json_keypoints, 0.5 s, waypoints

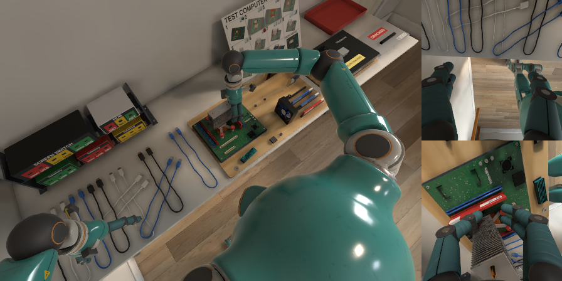R 469 -162 87, -19 6 -98, -92 33 20, 32, tips 0 -25 146, 12 24 147, -12 24 147. L 303 384 218, 0 0 -100, 0 -100 0, 126, tips 0 75 145, 12 -74 147, -12 -74 147. Base. Camera 133 149 795, 38 -21 -90, -58 -81 -5
{"right": {"points": [491.2, -169.8, 204.3, 492.6, -170.7, 81.5, 444.7, -153.3, 91.8], "thumb": [0.0, -25.1, 145.8], "index": [11.5, 24.0, 146.6], "middle": [-11.5, 24.1, 147.0]}, "left": {"points": [303.1, 384.5, 337.8, 303.1, 311.4, 217.8, 303.1, 457.5, 217.8], "thumb": [0.0, 75.1, 145.5], "index": [11.5, -74.1, 146.5], "middle": [-11.5, -74.1, 146.5]}, "base": [0.0, 0.0, 0.000]}

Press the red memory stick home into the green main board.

{"right": {"points": [491.8, -169.1, 187.3, 492.1, -170.0, 64.5, 444.0, -153.0, 75.4], "thumb": [0.0, -25.2, 145.8], "index": [11.5, 24.1, 146.5], "middle": [-11.5, 24.2, 146.9]}, "left": {"points": [303.1, 384.4, 337.8, 303.1, 311.3, 217.8, 303.1, 457.4, 217.7]}}
